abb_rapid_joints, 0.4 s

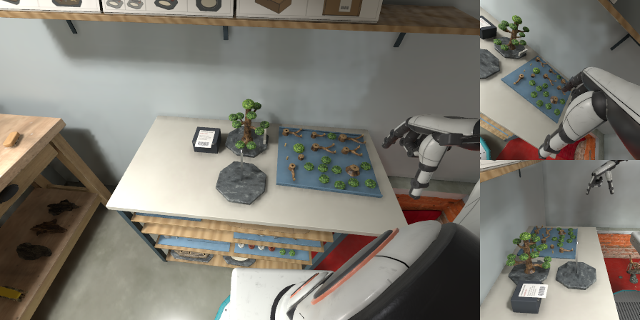R joints 55 -20 121 15 71 -87, 383 -248 356, 0 0 -100, 100 0 0, 98, tips 21 -16 175, 22 146 176, 8 62 106, -14 57 94, -30 55 86. Torso joints 573. Base. Camera 18 158 786, 65 2 -76, 3 -100 0
MoveAbsJ [54.8,-19.6,120.9,15.0,70.6,-87.0], vmax, fine, tool0;
g_MoveTo 98.4;
Set_thumb [21.5,-15.6,175.3];
Set_index [21.8,146.4,176.4];
Set_middle [8.3,61.9,105.7];
Set_ring [-14.2,56.8,93.6];
Set_little [-30.0,54.8,85.6];
Set_torso [572.9];
Set_base [0.0,0.0,0.0];

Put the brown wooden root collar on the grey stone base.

MoveAbsJ [50.4,-8.6,120.6,22.5,56.2,-76.3], vmax, fine, tool0;
g_MoveTo 71.5;
Set_thumb [21.5,-0.1,176.7];
Set_index [21.9,121.1,178.0];
Set_middle [8.2,61.9,105.6];
Set_ring [-14.5,56.8,93.5];
Set_little [-30.2,55.4,84.5];
